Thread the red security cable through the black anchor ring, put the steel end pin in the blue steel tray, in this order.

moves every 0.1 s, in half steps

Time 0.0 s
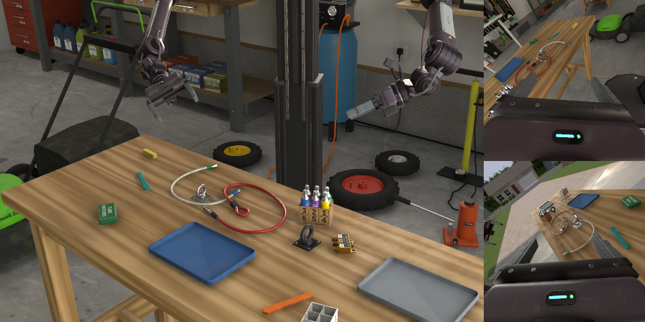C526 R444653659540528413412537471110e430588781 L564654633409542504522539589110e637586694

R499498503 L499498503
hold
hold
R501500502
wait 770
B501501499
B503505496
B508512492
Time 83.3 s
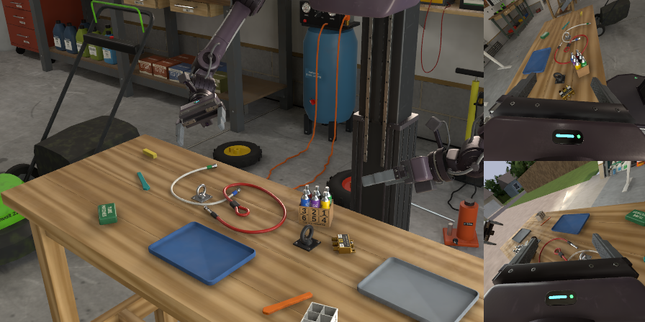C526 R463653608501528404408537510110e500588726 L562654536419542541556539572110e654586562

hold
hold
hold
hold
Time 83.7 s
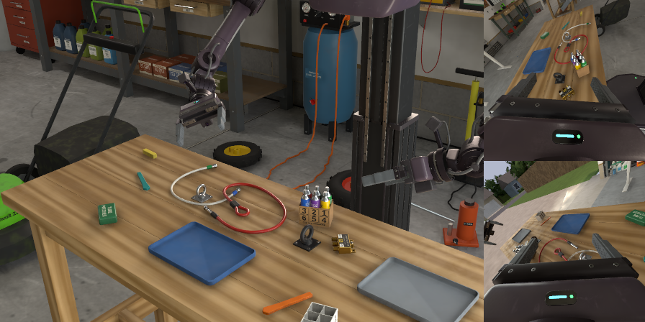C526 R463653608501528404408537510110e500588726 L562654536419542541556539572110e654586562

hold
hold
hold
hold
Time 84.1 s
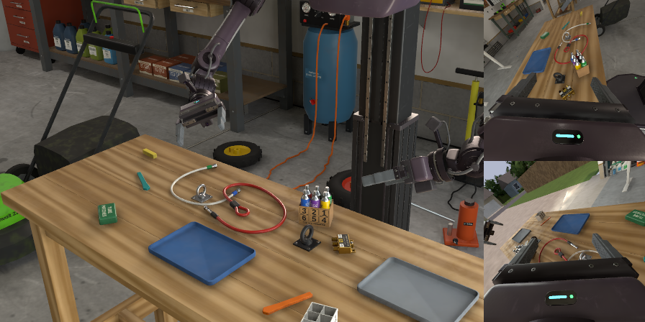C526 R463653608501528404408537510110e500588726 L562654536419542541556539572110e654586562

hold
hold
hold
hold
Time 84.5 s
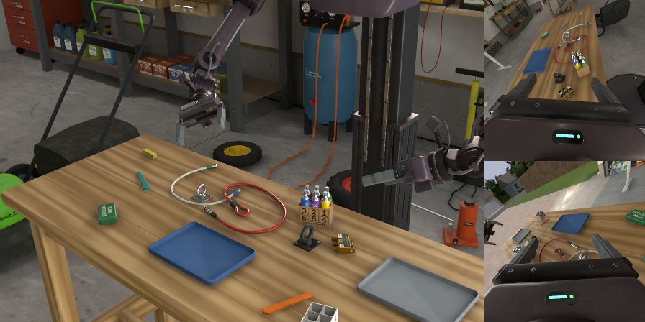C526 R463653608501528404408537510110e500588726 L562654536419542541556539572110e654586562

hold
hold
hold
hold
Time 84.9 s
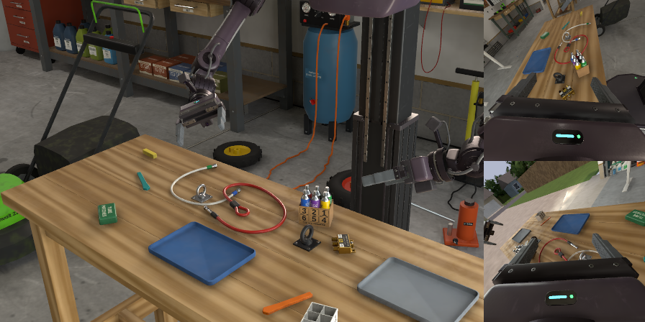C526 R463653608501528404408537510110e500588726 L562654536419542541556539573110e654586562

hold
hold
hold
hold
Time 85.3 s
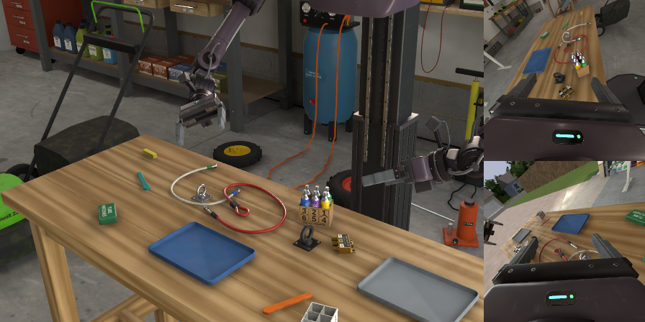C526 R463653608501528404408537510110e500588726 L562654536419542541556539573110e654586562

hold
hold
hold
hold
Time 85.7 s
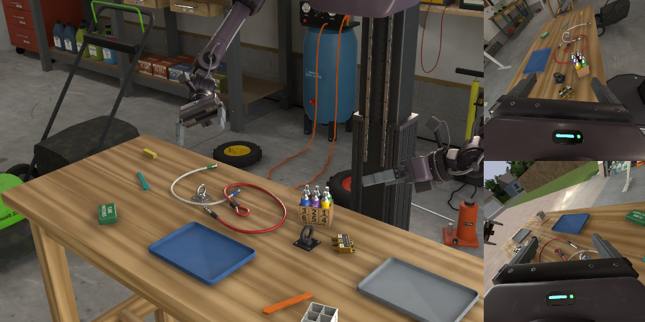C526 R463653608501528404408537510110e500588726 L562654536419542541556539573110e654586562

hold
hold
hold
hold
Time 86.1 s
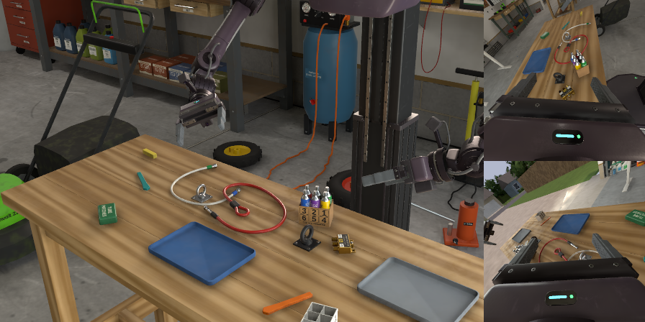C526 R463653608501528404408537510110e500588726 L562654536419542541556539572110e654586562

hold
hold
hold
hold
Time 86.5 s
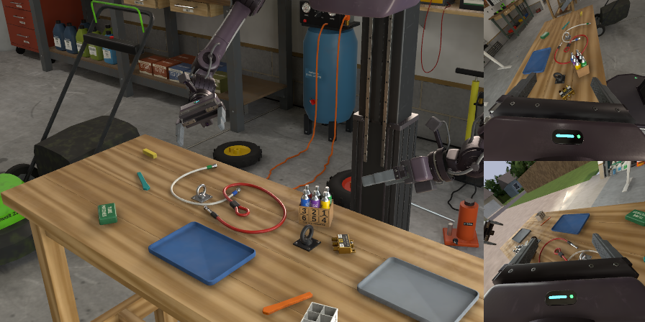C526 R463653608501528404408537510110e500588726 L562654536419542541556539572110e654586562

hold
hold
hold
hold
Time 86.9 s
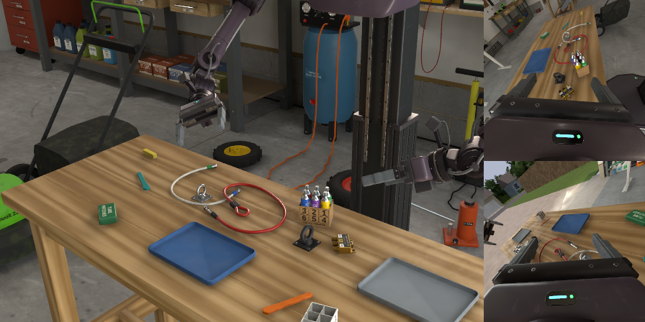C526 R463653608501528404408537510110e500588726 L562654536419542541556539573110e654586562

hold
hold
hold
hold
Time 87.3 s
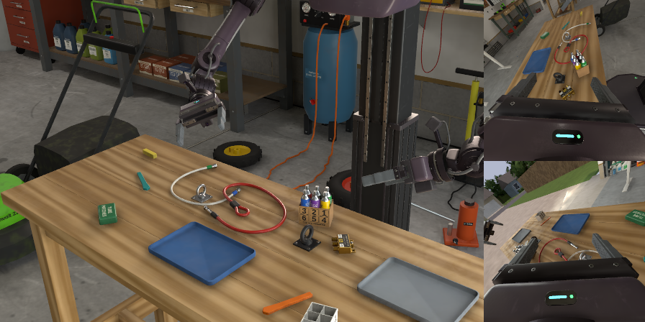C526 R463653608501528404408537510110e500588726 L562654536419542541556539573110e654586562

hold
hold
hold
hold
